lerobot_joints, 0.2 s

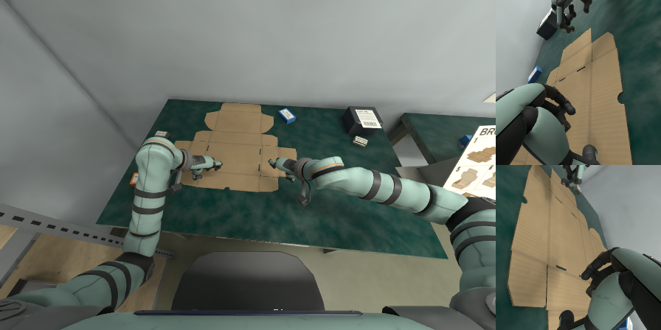R joints 42 56 -55 128 46 -66 47, 435 -114 848, 24 -3 -97, 65 75 14, 30, tips 13 10 91, 13 69 91, 5 37 62. L joints 20 11 -4 121 76 -120 7, 430 136 848, 7 4 -100, -51 86 0, 30, tips 13 -10 91, 13 -69 92, 5 -37 62. Torso joints 234. Base. Head 0 49. Camera 140 -1 1345, 55 0 -83, 0 -100 0
{"right_j1.pos": 42.3, "right_j2.pos": 56.4, "right_j3.pos": -54.9, "right_j4.pos": 127.8, "right_j5.pos": 45.8, "right_j6.pos": -66.1, "right_j7.pos": 47.4, "right_grip.pos": 37, "right_thumb_x.pos": 13.0, "right_thumb_y.pos": 9.9, "right_thumb_z.pos": 90.7, "right_index_x.pos": 12.9, "right_index_y.pos": 68.6, "right_index_z.pos": 91.3, "right_middle_x.pos": 4.9, "right_middle_y.pos": 36.6, "right_middle_z.pos": 62.4, "left_j1.pos": 19.9, "left_j2.pos": 10.6, "left_j3.pos": -4.4, "left_j4.pos": 120.5, "left_j5.pos": 76.5, "left_j6.pos": -120.3, "left_j7.pos": 6.8, "left_grip.pos": 37, "left_thumb_x.pos": 13.1, "left_thumb_y.pos": -10.5, "left_thumb_z.pos": 90.8, "left_index_x.pos": 13.0, "left_index_y.pos": -68.5, "left_index_z.pos": 91.5, "left_middle_x.pos": 4.9, "left_middle_y.pos": -36.8, "left_middle_z.pos": 62.2, "t1.pos": 233.5, "forward.pos": 0.0, "left.pos": 0.0, "turn_left.pos": 0.0, "pan.pos": 0.1, "tilt.pos": 48.6}

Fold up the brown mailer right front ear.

{"right_j1.pos": 40.8, "right_j2.pos": 54.5, "right_j3.pos": -56.0, "right_j4.pos": 124.0, "right_j5.pos": 42.3, "right_j6.pos": -62.6, "right_j7.pos": 45.2, "right_grip.pos": 37, "right_thumb_x.pos": 12.8, "right_thumb_y.pos": 10.1, "right_thumb_z.pos": 90.3, "right_index_x.pos": 12.5, "right_index_y.pos": 68.3, "right_index_z.pos": 90.9, "right_middle_x.pos": 4.9, "right_middle_y.pos": 36.6, "right_middle_z.pos": 62.7, "left_j1.pos": 18.6, "left_j2.pos": 12.3, "left_j3.pos": -6.1, "left_j4.pos": 116.5, "left_j5.pos": 72.3, "left_j6.pos": -111.7, "left_j7.pos": 0.7, "left_grip.pos": 37, "left_thumb_x.pos": 13.0, "left_thumb_y.pos": -10.5, "left_thumb_z.pos": 90.7, "left_index_x.pos": 13.0, "left_index_y.pos": -68.6, "left_index_z.pos": 91.5, "left_middle_x.pos": 4.9, "left_middle_y.pos": -37.3, "left_middle_z.pos": 62.4, "t1.pos": 233.2, "forward.pos": 0.0, "left.pos": 0.0, "turn_left.pos": 0.0, "pan.pos": 0.1, "tilt.pos": 48.6}
